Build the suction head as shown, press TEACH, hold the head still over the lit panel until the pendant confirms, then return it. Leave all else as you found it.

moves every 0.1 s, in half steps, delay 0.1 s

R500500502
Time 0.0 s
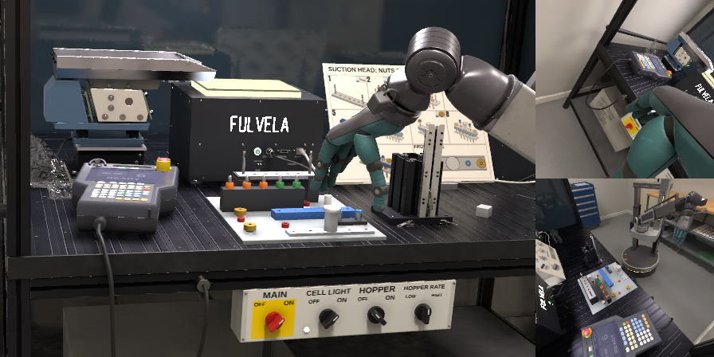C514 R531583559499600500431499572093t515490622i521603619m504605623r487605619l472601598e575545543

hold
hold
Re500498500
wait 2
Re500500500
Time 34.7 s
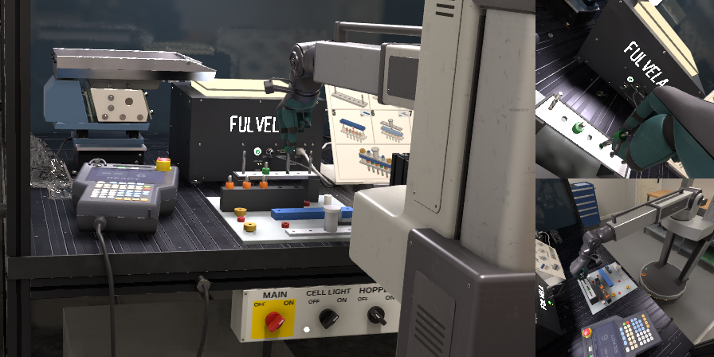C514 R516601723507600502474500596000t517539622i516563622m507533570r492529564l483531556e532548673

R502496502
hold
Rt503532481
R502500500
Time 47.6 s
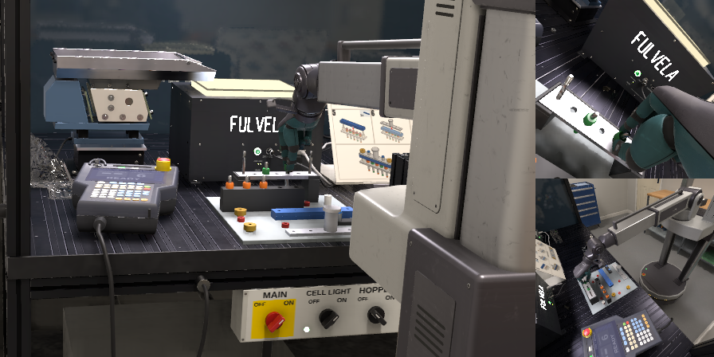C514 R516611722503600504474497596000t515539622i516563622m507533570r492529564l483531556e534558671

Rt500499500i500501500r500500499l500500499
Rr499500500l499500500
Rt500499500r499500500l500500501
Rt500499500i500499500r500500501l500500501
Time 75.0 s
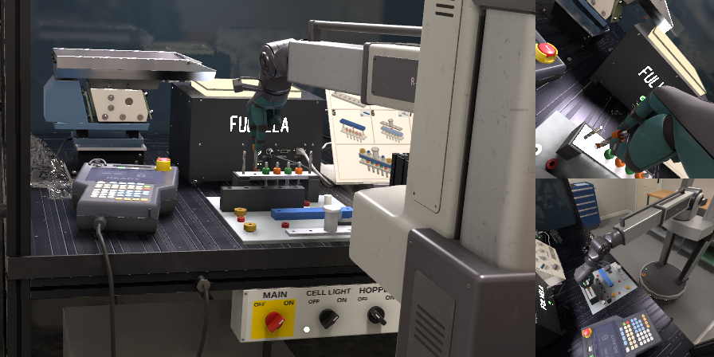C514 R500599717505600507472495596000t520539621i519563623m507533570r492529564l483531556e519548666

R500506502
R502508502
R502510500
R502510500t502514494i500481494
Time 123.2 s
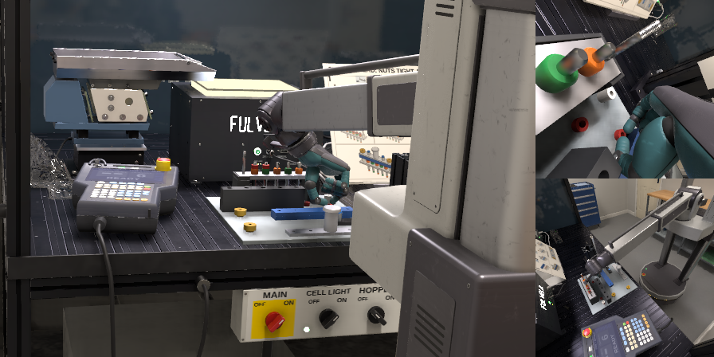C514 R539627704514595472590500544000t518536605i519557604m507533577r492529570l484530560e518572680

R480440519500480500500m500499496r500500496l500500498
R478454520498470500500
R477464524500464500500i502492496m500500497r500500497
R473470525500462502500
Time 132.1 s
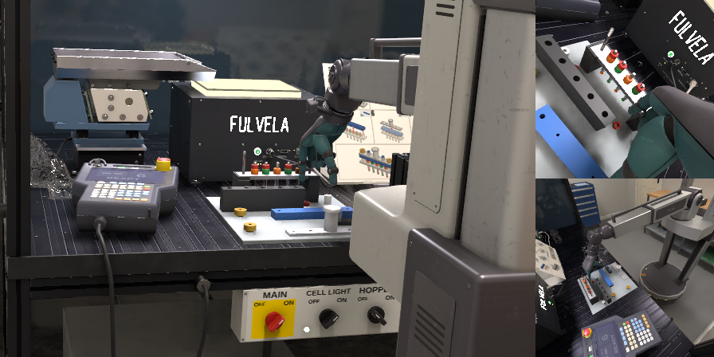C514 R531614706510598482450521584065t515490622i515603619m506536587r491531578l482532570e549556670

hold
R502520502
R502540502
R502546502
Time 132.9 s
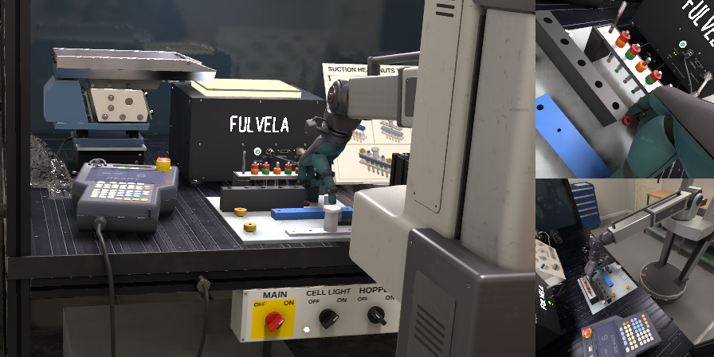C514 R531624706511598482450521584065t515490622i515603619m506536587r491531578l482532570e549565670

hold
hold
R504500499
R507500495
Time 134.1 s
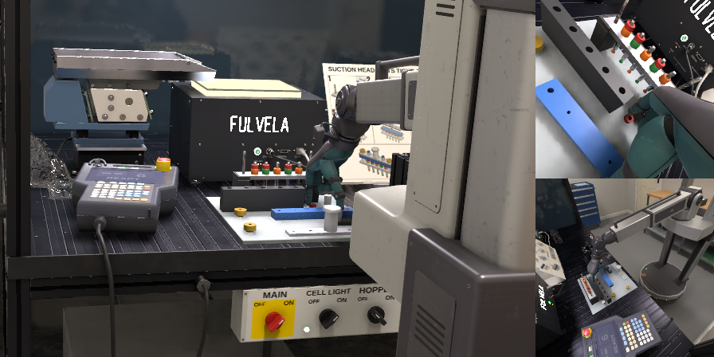C514 R535625702510598482450521584065t515490622i515603619m506536587r491531578l482532570e552566666

hold
R498498500
R496498499
R500500500
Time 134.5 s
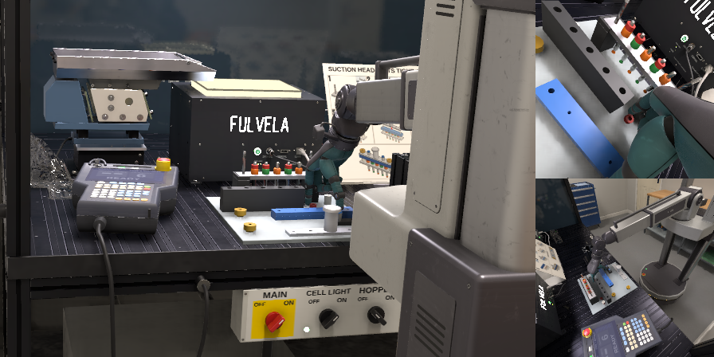C514 R535625702511598482450521584065t515490622i515603619m506536587r491531578l482532570e552565666

R505500497
R509500494
R512500490
R514500491
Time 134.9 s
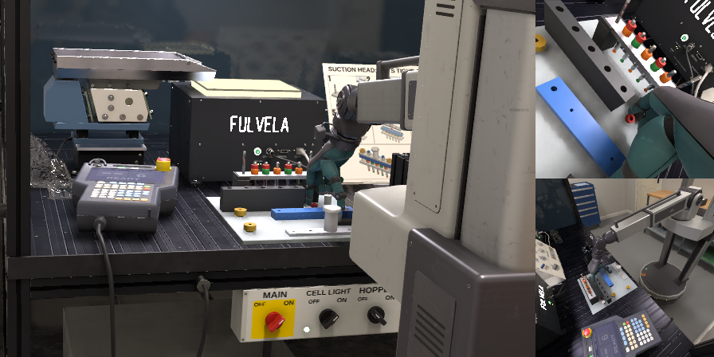C514 R536625701511598482450521584065t515490622i515603619m506536587r491531578l482532570e553565665

R514500491
R510500492
R507500495
hold
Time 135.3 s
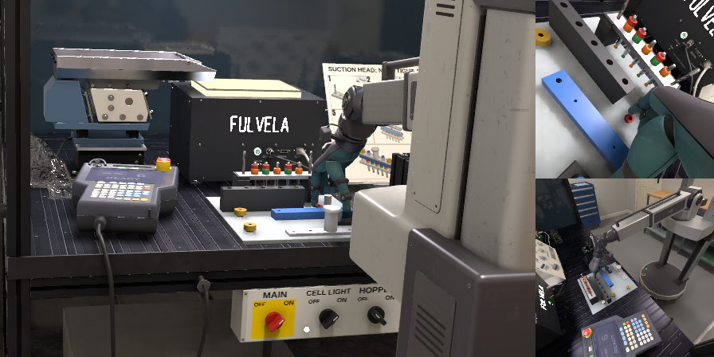C514 R538625699510598482450521584065t515490622i515603619m506536587r491531578l482532570e555565663

R502500500
R500500500
hold
hold
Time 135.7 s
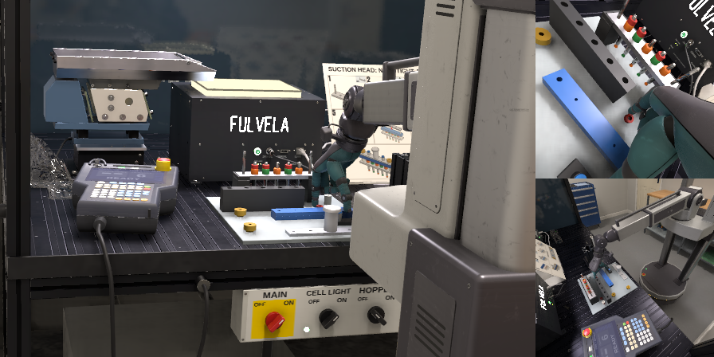C514 R538625699510598482450521584065t515490622i515603619m506536587r491531578l482532570e555565663

R500500502
R497498504
R497480504
R500456502
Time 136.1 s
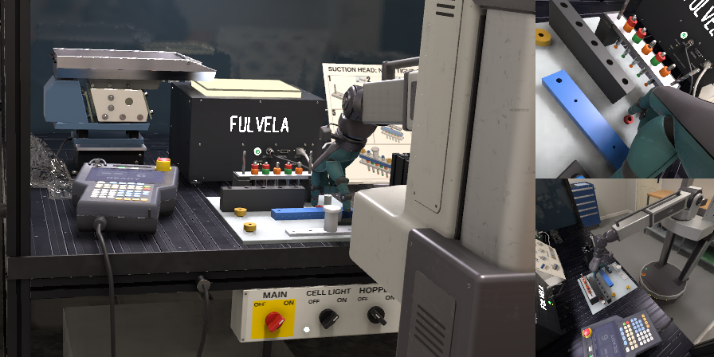C514 R538625699511598482450521584065t515490622i515603619m506536587r491531578l482532570e555565663

R500446500
R500452500
R500470500500500500500
hold
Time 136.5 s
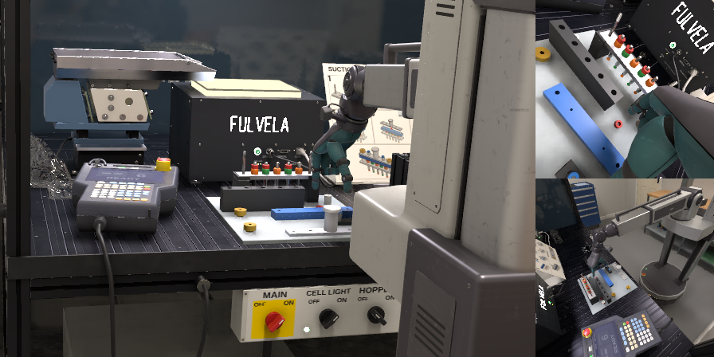C514 R538614699511598482450521584065t515490622i515603619m506536587r491531578l482532570e555557663

R502498502
hold
hold
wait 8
R500502502502508500500t500501500i500499500
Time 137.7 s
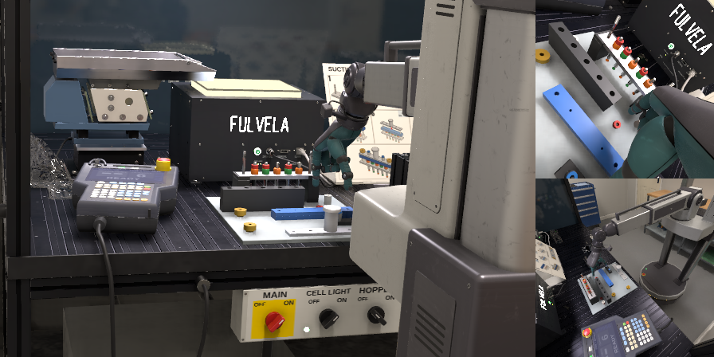C514 R538614699511598482450521584065t515490622i515603619m506536587r491531578l482532570e555556663

R499502504504518499500t500505500i500496501
R499504506504526499500t500508500i500493502
R498506508504532499500t500510500i500491503
R498506508506536499500t500510499i500491502
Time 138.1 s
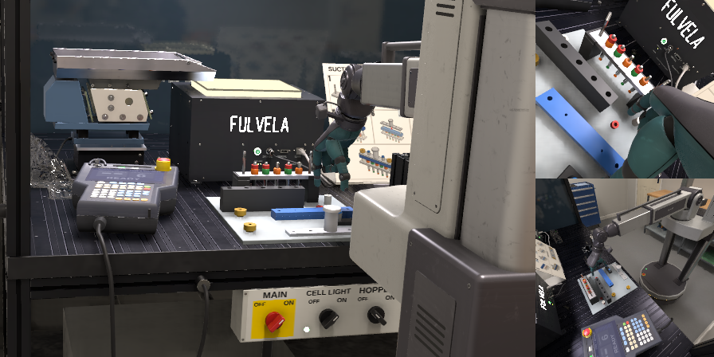C514 R538614700509598483460519590058t515495622i516599620m506536587r491531578l482532570e553556661

R498504508506536499500t500510494i500490495
R498504508506536499500t500511488i500489489
R498506508506536499500t500510487i500489484
R498506508507536497500t501510490i501490488
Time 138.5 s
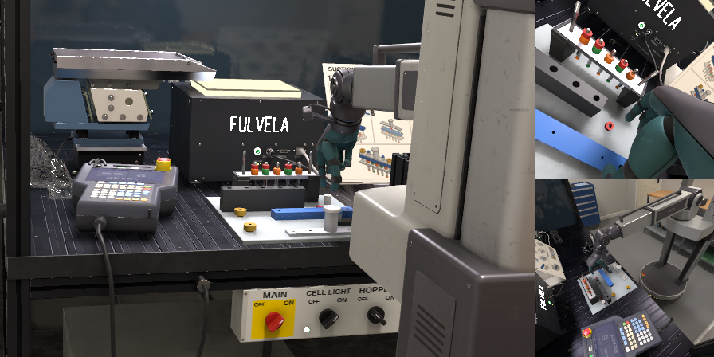C514 R537615702505599485485515598038t515508616i515586617m506536587r491531578l482532570e549558659

R497506507507536497500t501510493i501490494
R497506507506536499500t501510495i501490498
R498504508506536499500t501510497i501494499
R498504508506536499500t501504499i501495500
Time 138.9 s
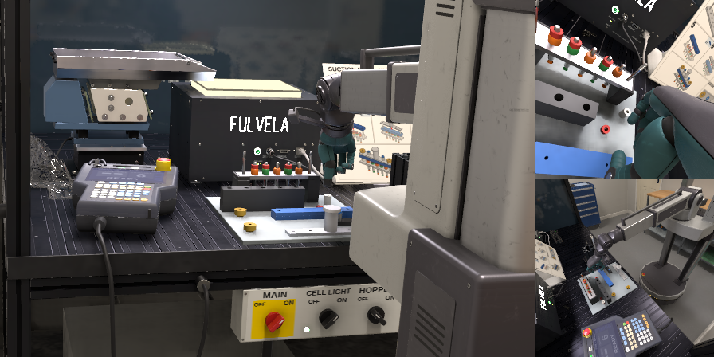C514 R536617703502599489511511599019t516521605i517573606m506536587r491531578l482532570e543560658

R497504507507534497500t501503500i501496500
R498506508507534497500t500502500i500497500
R498506508506536499500t500502500
R497506507506536499500t500500499i500497499m500500499
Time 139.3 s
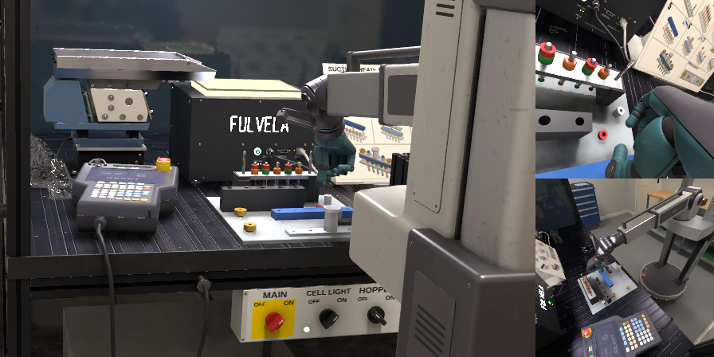C514 R536618705501600493536506593010t517527604i518568605m506536587r491531578l482532570e537561658

R497506507506536499500t500499500i500499500m500500499
R497504507506534499500t500501500i500501500m500501500
R498504508504532499500t500501500i500501500m500500501
R499504506504524499500
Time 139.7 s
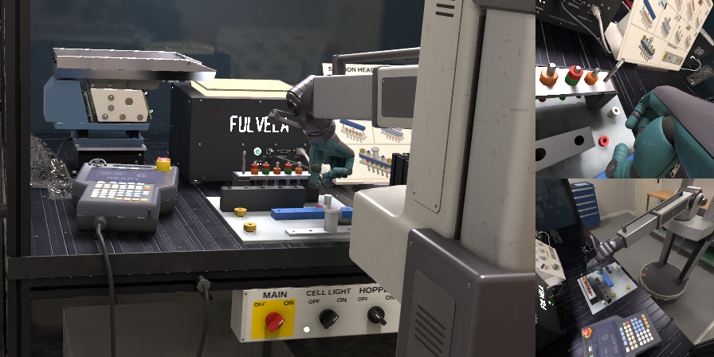C514 R535619706499600498559502580009t517527604i518567605m506536586r491531578l482532570e531563660

R499504504502516498500
R500502502500508498500
R502500502500504500500
hold
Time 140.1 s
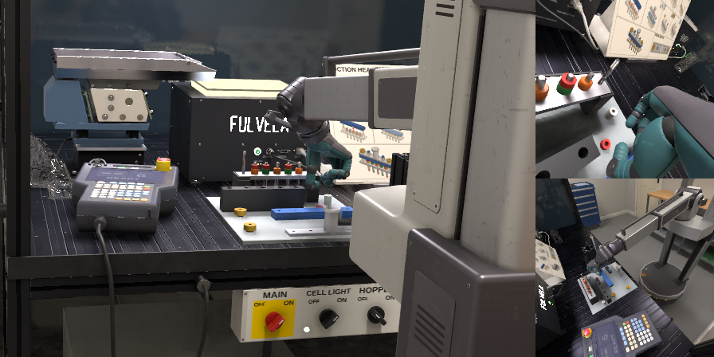C514 R534619707500600500570500572008t517528604i518567605m506536587r491531578l482532570e527565662

hold
R500520500
R500540500
R500546502
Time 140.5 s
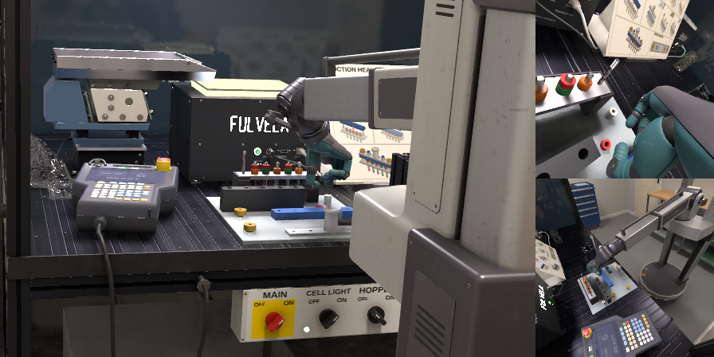C514 R534621707500600500570500571008t517528604i518567605m506536587r491531578l482532570e527566662

R500540502
R500530500
R502520500
R502510500
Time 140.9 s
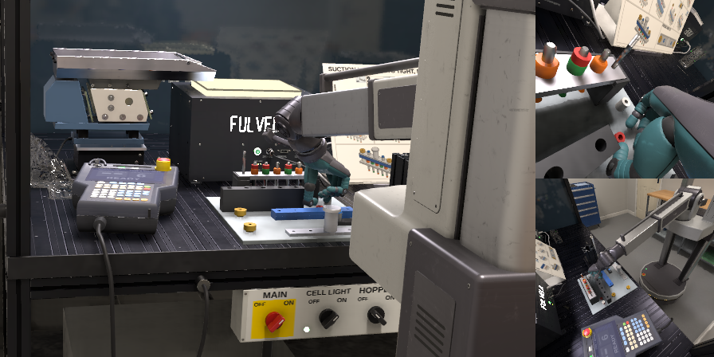C514 R534629707500600500570500571008t517528604i518567605m506536587r491531578l482532570e527573663

hold
Rt500501500i500499500
Rt500505500i500495499
hold
Ri501495499
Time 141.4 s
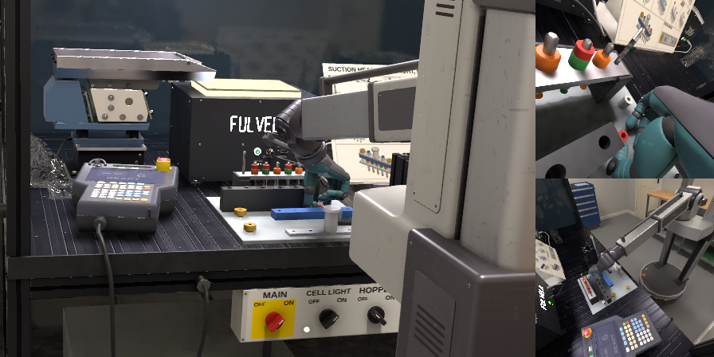C514 R534631707500600500570500571006t517529604i518566605m506536587r491531578l482532570e527574663

Rt500502500i501496499
Ri501496499
Rt500502500i500496499
Rt500503500i500496500
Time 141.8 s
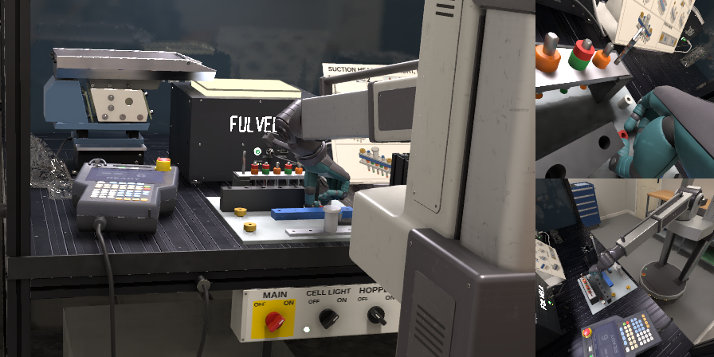C514 R534631707500600500570500571000t517534604i519560604m506536587r491531578l482532570e527574663

Rt500504500i500496500
Rt500502500i500496499
Rt500501499i500498499m500500499
Rt501504497i501496497m500499496r500499496l501500498
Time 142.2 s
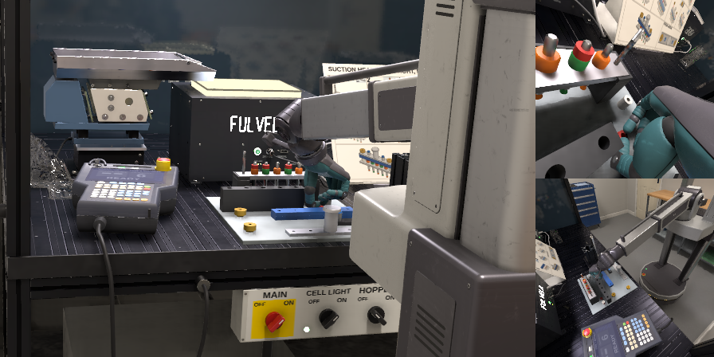C514 R534630707500600500570500571000t517535605i519557604m506536587r491531578l482532570e527574663

Rt501506496i501494496m500498496l502499496
Rm500498496r500499496
Rm500498496r500499496l502500496
Rm500498496r500499496l501500496
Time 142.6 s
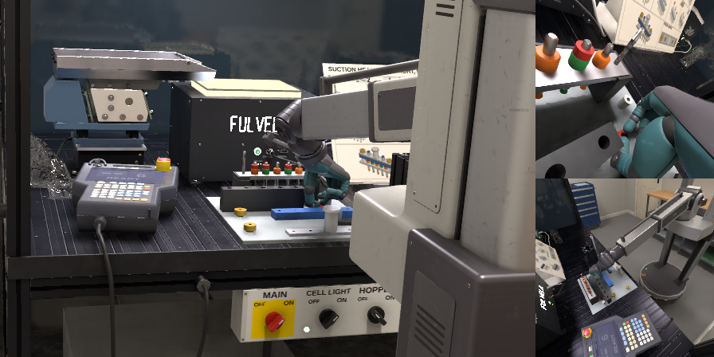C514 R534630707500600500570500572000t518536604i519558604m506534583r491530575l483531566e527574663

Rm500499496r500499496l501499496
R502498502m500499496r500499496l501499496
R500478502m500499496r500499496l501500496
R500454502m500499496r500499496
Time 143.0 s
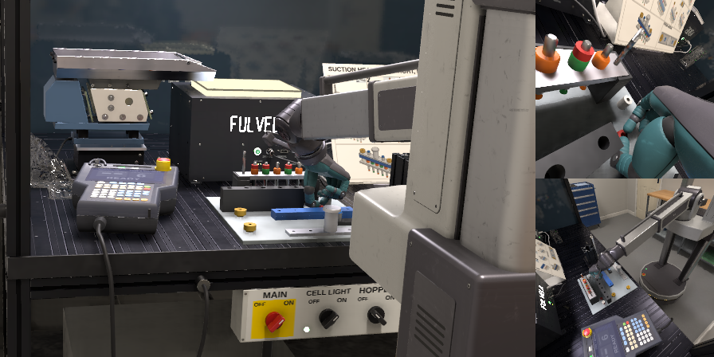C514 R534630707500600500570500571000t518536604i519558604m507533578r491529571l484530560e527574663

R491430506m500499496r500499496l500500498
R481418513500496500500m500499496r500500496l500500498
R472430519500484500500
R468452520500474500500m500500497r500500497
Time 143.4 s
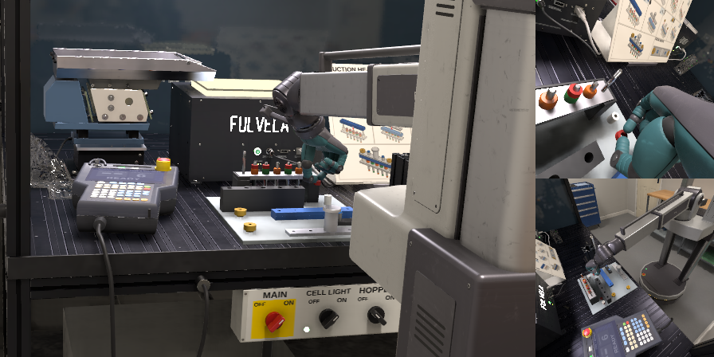C514 R531615709500600500568500573000t518536605i519558604m507532573r492528566l483531557e525563663

R462468525500468500500
R458476528500464500500
R453480532500464502500
R451482531500466502500
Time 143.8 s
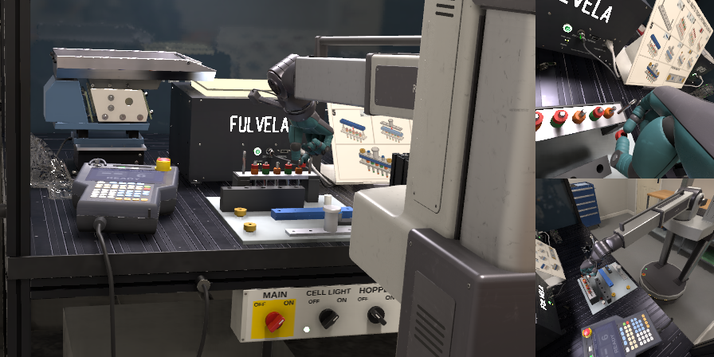C514 R523608714501600500549500587000t518536605i519558604m507532571r492528565l483531556e523556665

R451484531500466500500
R455488530500468500500
R470500521500478502500
R484510511502490502500
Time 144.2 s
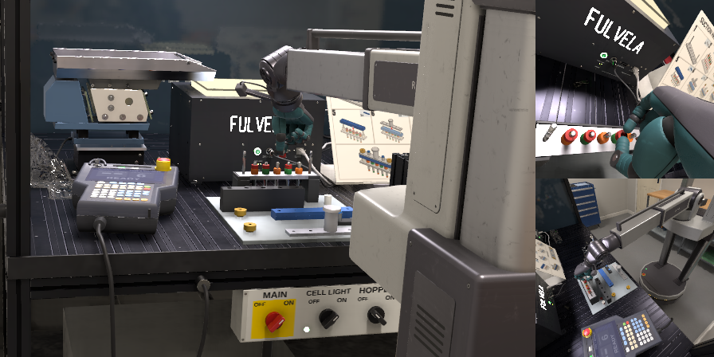C514 R513606721501600499527500596000t518536605i519558604m507532571r492528565l483531556e519553670

R495510505502496502500
hold
hold
hold
